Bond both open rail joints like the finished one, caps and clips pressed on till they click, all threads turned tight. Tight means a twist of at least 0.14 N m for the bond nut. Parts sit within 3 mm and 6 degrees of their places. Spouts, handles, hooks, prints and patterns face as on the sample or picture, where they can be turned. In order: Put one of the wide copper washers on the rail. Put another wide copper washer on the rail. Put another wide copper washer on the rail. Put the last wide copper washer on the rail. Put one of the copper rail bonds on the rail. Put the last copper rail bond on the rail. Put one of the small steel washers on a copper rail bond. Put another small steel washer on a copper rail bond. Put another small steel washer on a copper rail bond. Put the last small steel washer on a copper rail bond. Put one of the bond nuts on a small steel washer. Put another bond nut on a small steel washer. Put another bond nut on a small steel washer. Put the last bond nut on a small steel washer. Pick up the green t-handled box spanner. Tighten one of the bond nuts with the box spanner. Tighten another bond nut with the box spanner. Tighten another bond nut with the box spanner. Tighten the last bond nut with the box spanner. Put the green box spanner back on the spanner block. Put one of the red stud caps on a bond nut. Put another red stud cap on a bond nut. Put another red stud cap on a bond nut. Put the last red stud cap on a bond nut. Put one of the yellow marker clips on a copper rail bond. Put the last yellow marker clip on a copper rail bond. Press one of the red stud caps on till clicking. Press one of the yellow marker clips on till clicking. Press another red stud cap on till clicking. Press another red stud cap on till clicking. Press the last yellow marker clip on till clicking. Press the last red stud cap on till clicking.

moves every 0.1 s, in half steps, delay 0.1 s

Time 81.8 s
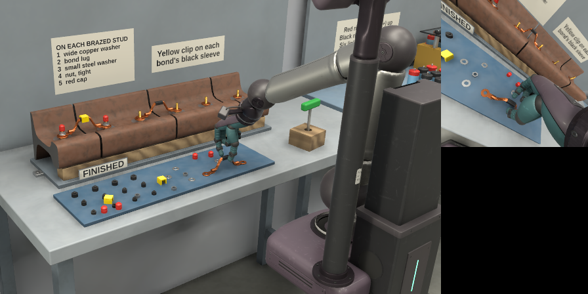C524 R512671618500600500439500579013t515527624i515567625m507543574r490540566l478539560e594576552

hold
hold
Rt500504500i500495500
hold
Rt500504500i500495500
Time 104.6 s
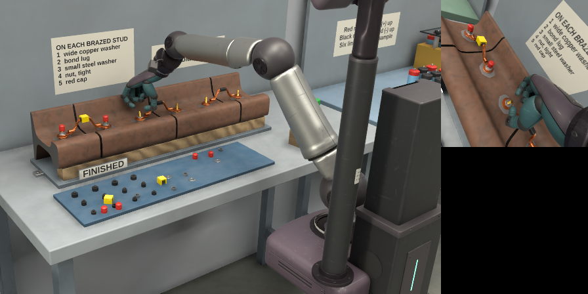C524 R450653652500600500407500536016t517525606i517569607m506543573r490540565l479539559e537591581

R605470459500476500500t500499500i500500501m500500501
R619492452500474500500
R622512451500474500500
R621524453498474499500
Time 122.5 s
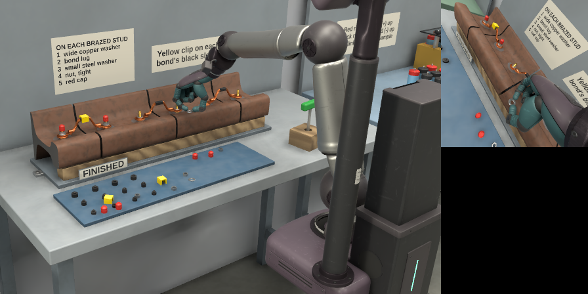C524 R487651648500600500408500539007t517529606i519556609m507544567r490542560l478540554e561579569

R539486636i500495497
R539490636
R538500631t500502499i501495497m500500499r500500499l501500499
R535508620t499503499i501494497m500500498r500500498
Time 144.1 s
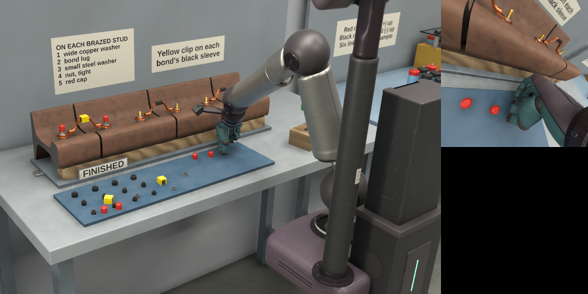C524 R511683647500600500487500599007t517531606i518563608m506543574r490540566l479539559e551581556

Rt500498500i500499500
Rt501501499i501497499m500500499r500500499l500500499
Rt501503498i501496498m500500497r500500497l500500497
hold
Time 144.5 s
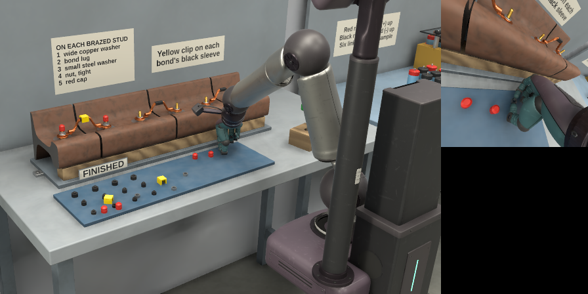C524 R511683647500600500487500599004t518532606i519559607m506543574r490540565l479539559e551581556

Rt500503499i500497499m500500497r500500497l501500497
Rm500500497r500500497l501500498
Ri500497499m500500497l500500498
Ri501496499m500500497r500500497l500500498
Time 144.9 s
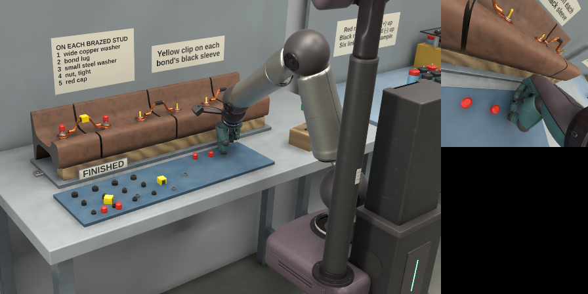C524 R511683647500600500487500599002t518534605i518558607m507544570r490540561l479539555e550581556

Rm500500497l500501498
Rt500502499m500500497r500501498
hold
Rm500501498l501499500
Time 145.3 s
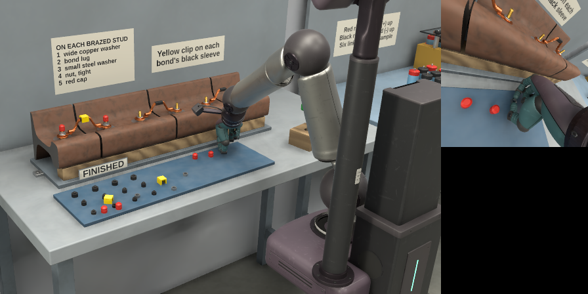C524 R511683647500600500487500599002t518534606i519558608m507544566r491541559l479540553e551581556

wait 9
R502492501
R502480501500498500500
R500456500500490500500
R498430499500480500500
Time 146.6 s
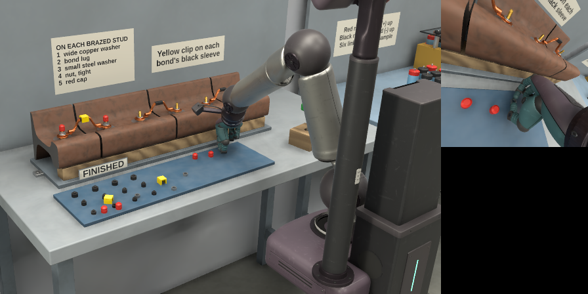C524 R510682647500600500487500599002t518534606i519558608m507545565r491541559l479539553e551581555

R492404500500468500500
R485384500500460500500
R468374502500456500500
R453374504500454500500
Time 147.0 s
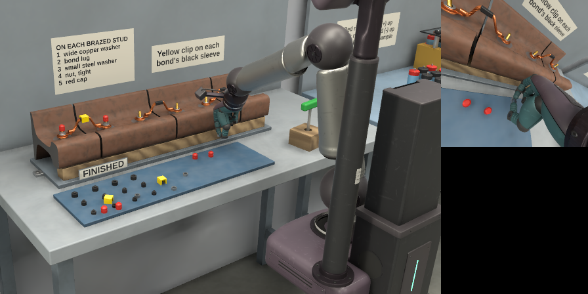C524 R509668647500600500472500596002t518534606i519558608m507545565r491541559l479539553e564577556

R430388505500454500500
R411404506500454500500
R392426507500452500500
R381446508500452500500
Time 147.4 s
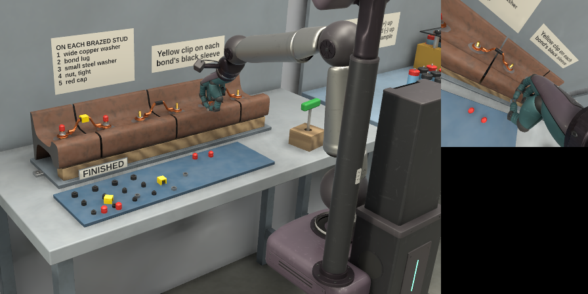C524 R499649648501600500448500586002t518534606i519558608m507545565r491541559l479539553e568576558

R373470510499452502500
R370490511499454502500
R370508511499454502500
R371522509499454502500e410546562
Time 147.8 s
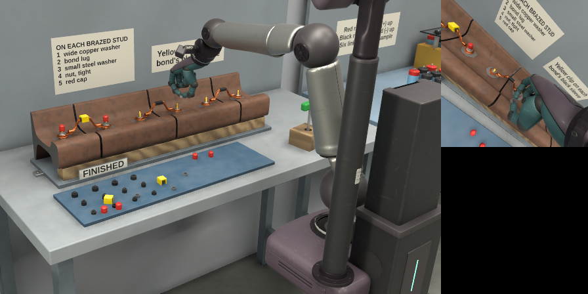C524 R478642650501600500427500568002t518534606i519558608m507545565r491541559l479539553e555580565

R377534509499454502500
R387542510499458502500
R419546508499468502500
R451544505499480502500
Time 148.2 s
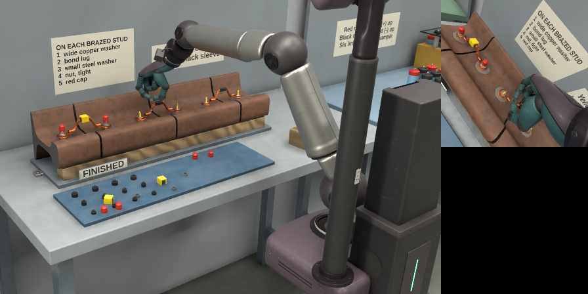C524 R456647652501600500412501547002t518534606i519558608m507545565r491541559l479539553e540588575

R479530500501490502500
hold
R500504500
hold
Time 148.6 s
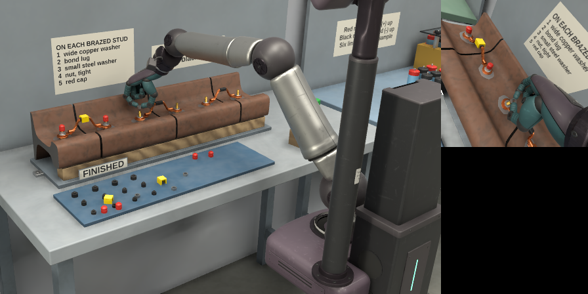C524 R450653652500600500408500539002t518534606i519558608m507545565r491541559l479539553e536592580

hold
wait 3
R504506501
R506514502498498499500
R505520504
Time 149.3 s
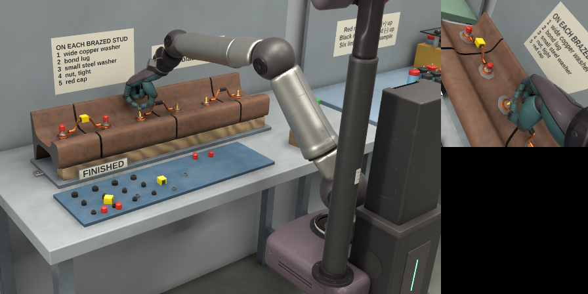C524 R450653652500600501408500539002t518534606i519558608m507545565r491541559l479539553e536592580

R504522501
R504520501
R502516499
hold
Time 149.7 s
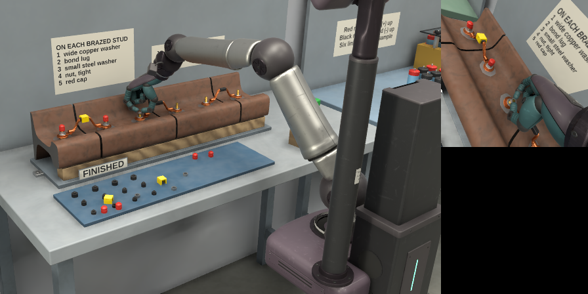C524 R450657653500600500407501538002t518534606i519558608m507545565r491541559l479539553e536592581

R502504501
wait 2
Rt500501499i500498499
Rt499500500i500499500
Rt500498500i500502500
Rt500495502i500504500
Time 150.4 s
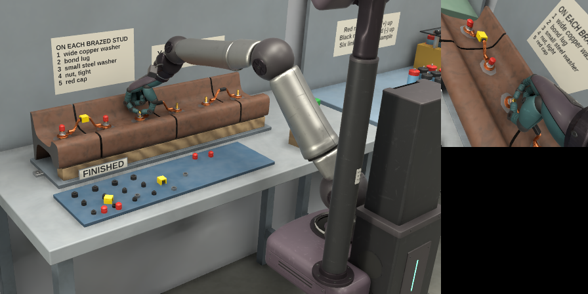C524 R450658653500600500407500538002t518534605i519558608m507545565r491541559l479539553e536592581

Rt500491502i499509499m500499502r500500502l500500502
Rt500491503i499508500m500499505r500500503
Rt500497500i499505500m500500506r499500504l499500504
Rm500500506r499500504l500500503
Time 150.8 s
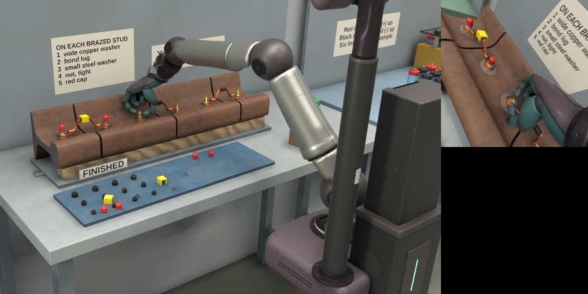C524 R450659653500600500407500538014t518526607i518566607m507544567r491541560l479539555e536592581

Rm500500505l500500503
Rr500500502
Rr500500502l500500502
hold
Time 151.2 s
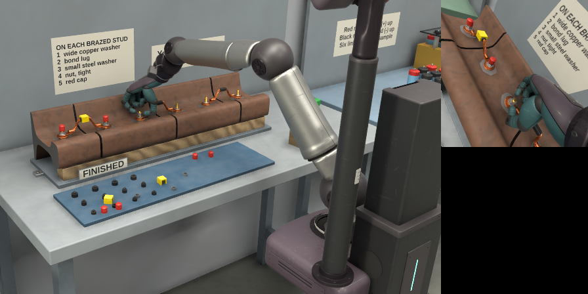C524 R450659653500600500407500538014t518526607i518567608m507544574r490541565l478539559e536592581

Rr500499501
hold
R504494499
R504478499500502500500
R505458495500504500500
R519440478500510500500
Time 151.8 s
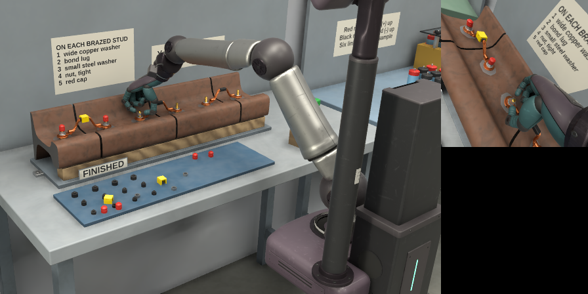C524 R450657653501600500408501538014t518526607i518567608m507544574r490540566l478539560e536592581

R535434458500518500500
R557452429500524500500
R573476408500526500500
R583502397500528500500
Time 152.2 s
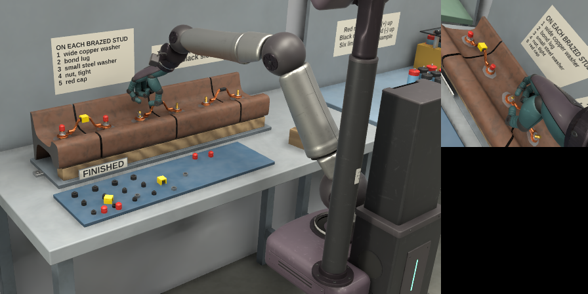C524 R456648645500600500412500548014t518526607i518567608m507544574r490540566l478539560e541587574

R586520393500528500500
R584534395500528500500
R583544397500528500500
R581552398500528500500
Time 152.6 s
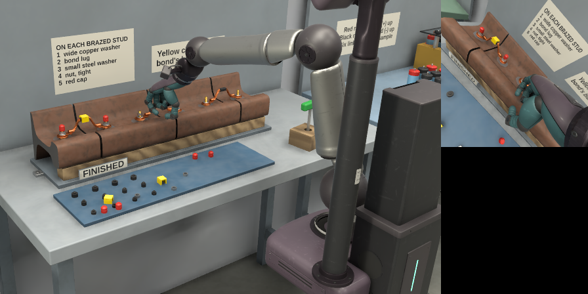C524 R469651628500600500421500561014t518526607i518567608m507544574r490540566l478539560e557579560

R579560402501528498500
R573568408501528498500
R564574420500528500500
R545570444500522500500
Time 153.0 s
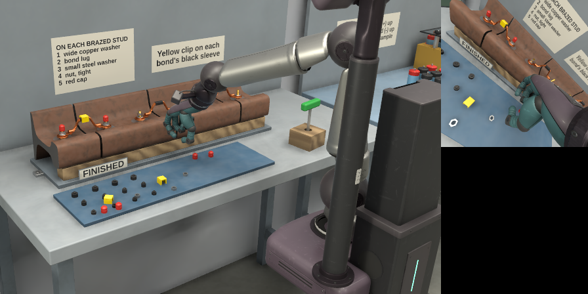C524 R482662611500600500432500573014t518526607i518567608m507544574r490540566l478539560e574576555

R528560468500514500500
R512538487
R505520495
hold
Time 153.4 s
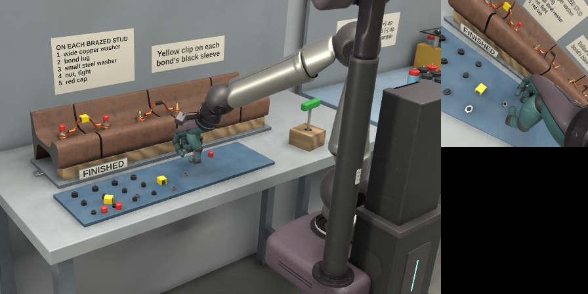C524 R486671606500600500438500578014t518526607i518567608m507544574r490540566l478539560e577575555

hold
hold
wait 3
R502514501500504500500
R500532500500506500500e467504485
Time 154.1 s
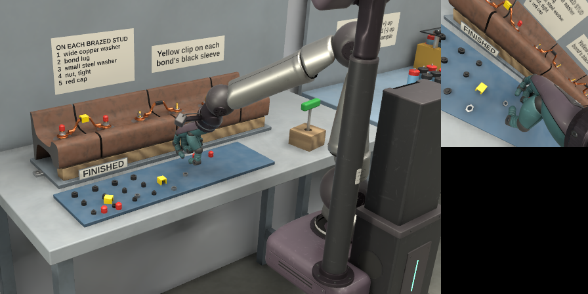C524 R487672606500600500438500579014t518526607i518567608m507544574r490540566l478539560e576575555

R500548500500508500500e452506478
R500552500e448508477
R502546501499504502500
R502536501
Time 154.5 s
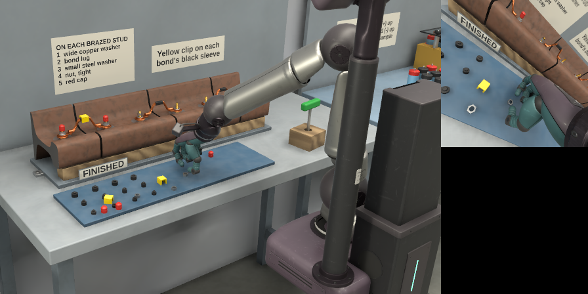C524 R486679606501600500441500581014t518526607i518567608m507544574r490540566l478539560e570576552

R502520501
hold
R502502501
hold
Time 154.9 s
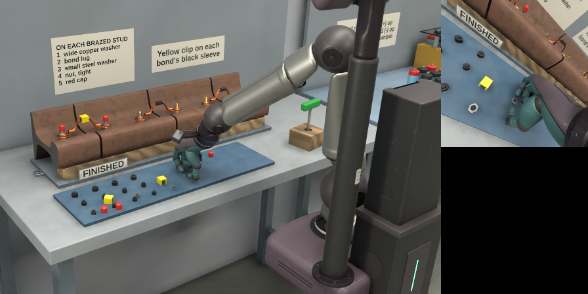C524 R486683606500600500442500581014t518526607i518567607m507544574r490540566l478539560e566577550

hold
Rt499501500
Rt499505500i500494501
Rt500505500i501490501
Ri500495500
Ri501495500
Rt500501500
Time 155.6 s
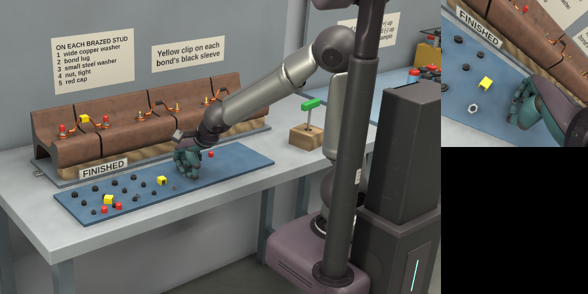C524 R486683606500600500442500581006t517531607i518560608m507544574r490540566l478539560e565577550

Rt500502500
Rt500504500i500498500
Rt500501499
Rt500502498i500497498m500500499r500500499l501500499
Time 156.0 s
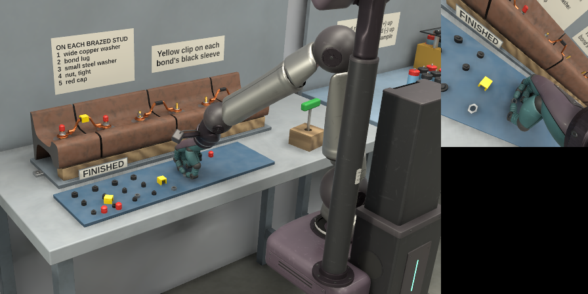C524 R486683606500600500442500581003t518533607i518559608m507544574r490540566l478539560e565577550

Rt500502498i501495498m500500497r500500497l501500497
hold
Rt501503499m500500497r500500497l501500497
Rm500500497r500500497l501500497
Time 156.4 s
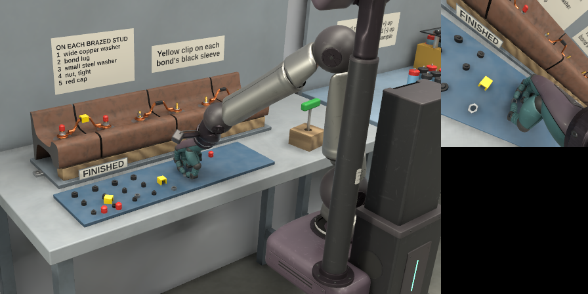C524 R486683606500600500442500581002t517534606i519558607m507544571r490540563l479539557e565577550

Rt500503499m500500497
Rm500500497r500500497l500501498
hold
Rm500500497r500501498l500501498
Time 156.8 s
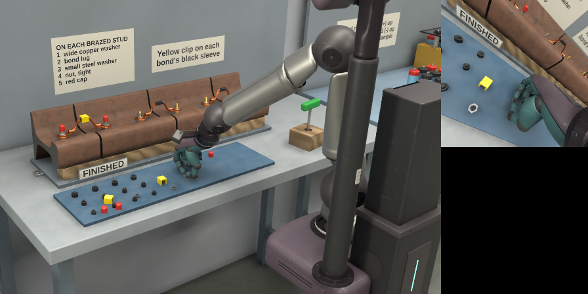C524 R486683606500600500442500581002t518534606i519558608m507544567r490540560l479540554e565577550

Rl501499500
Rl501499500
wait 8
R502492501
R502482501
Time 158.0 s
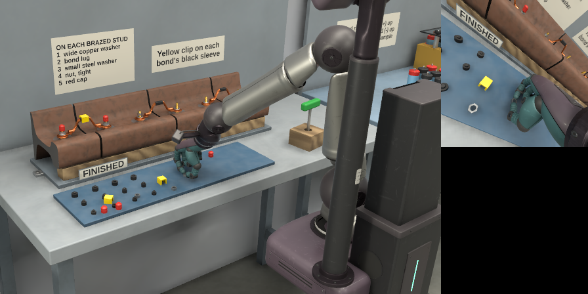C524 R486683606500600500442500581002t518534606i519558608m507544565r490540559l479539553e565577550

R501462502500496500500
R500442508500490500500
R499420527500484500500
R496404545500480500500
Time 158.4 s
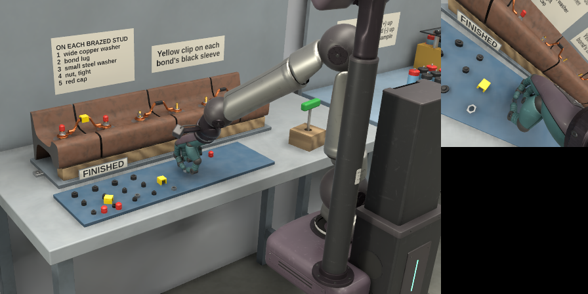C524 R486678606500600500440500580002t518534606i519558608m507544565r490540559l479539553e570576552

R491402568500478500500
R488408586500476500500
R486422602500474500500
R485434612500474500500
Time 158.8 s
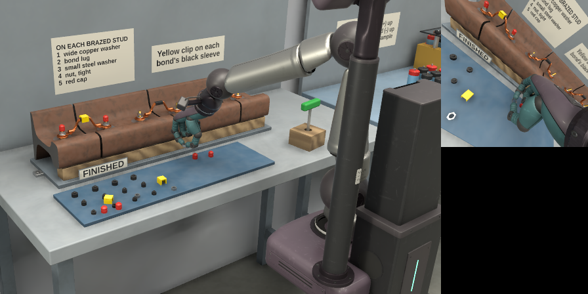C524 R485663615500600500431500572002t518534606i519558608m507544565r490540559l479539553e575576555

R484444618500474500500
R482454622499474502500
R483462626499474502500
R483470628501474502500
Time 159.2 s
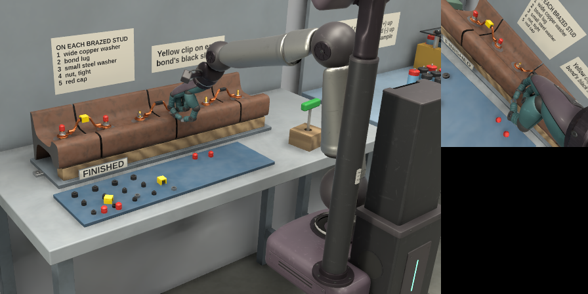C524 R482653635501600499421501562002t518534606i519558608m507544565r490540559l479539553e564577559

R482478630501474502500
R483486628501474502500
R484496622499474502500e433550600
R488508611500478500500
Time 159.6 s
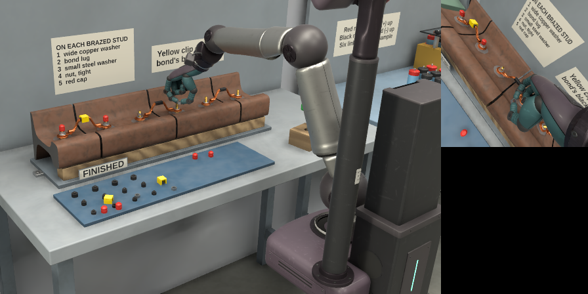C524 R478649656500600499413501549002t518534606i519558608m507544565r490540559l479539553e550582572

R492522579500484500500
R495530546502490501500
R499524518501494502500
R500512506
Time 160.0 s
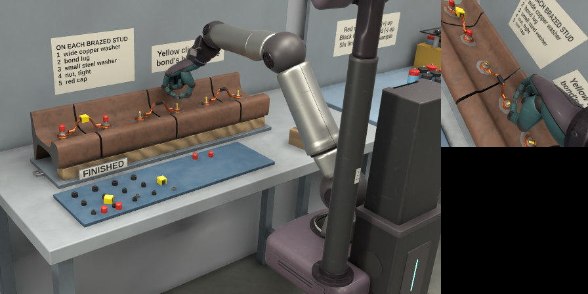C524 R476652671501600499408501540002t518534606i519558608m507544565r490540559l479539553e543590586

hold
hold
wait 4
R502506499
R502514499
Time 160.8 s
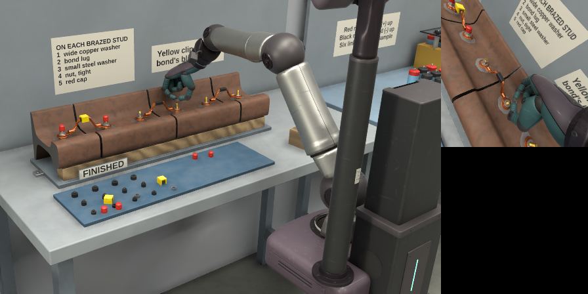C524 R476653672500600500408500538002t518534606i519558608m507544565r490540559l479539553e543590587

R501522498
R502524499
R502520499
R502516501
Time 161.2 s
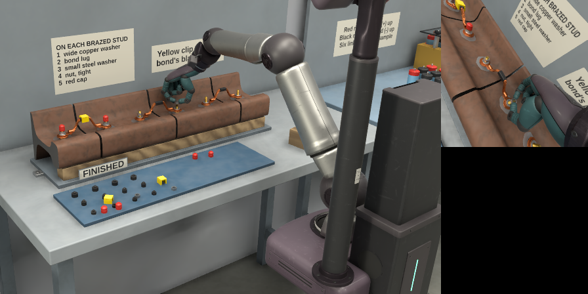C524 R476656672500600500408500538002t518534606i519558608m507544565r490540559l479539553e542591587

R502510501
hold
hold
Rt500502499i500497499
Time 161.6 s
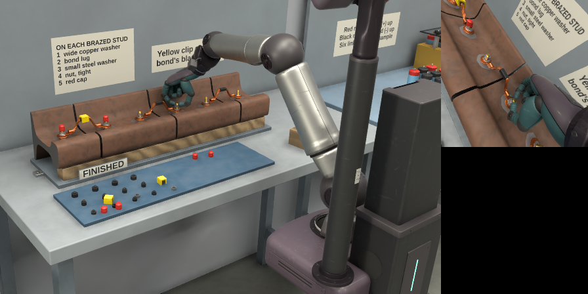C524 R476658672500600500408500538002t518534606i518558608m507544565r490540559l479539553e542591588

Rt500501500i500499500
Rt500499500i500501500
Rt500496501i500503500
R502500499t500494501i500505499
Rt500491501i499509499m500500504r500500502l500500503
Rt500496500i499507500m500500506r500498503
Ri499503501m500500506r500500505l500499503
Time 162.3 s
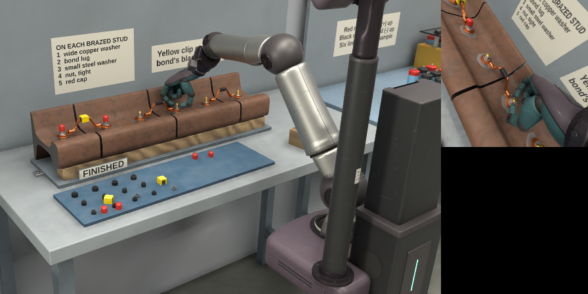C524 R476659672500600500408500538011t518528607i518564607m507544566r490540559l479539554e542591588

Rm500500505l500500502
Rr500501503l500500502
Rm499500502
Rr500500502l500500502
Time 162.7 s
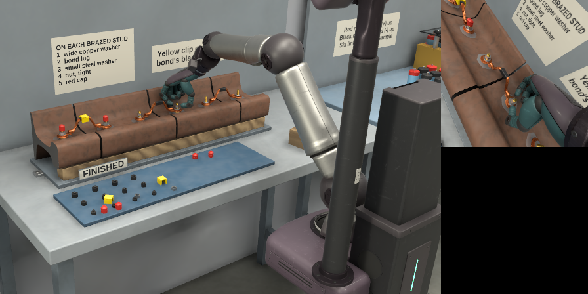C524 R476659672500600500408500538014t518526607i517567608m507543573r491540564l479539558e542591588

hold
Rm500500501
hold
R502488499
R502468499
R502450484500496500500
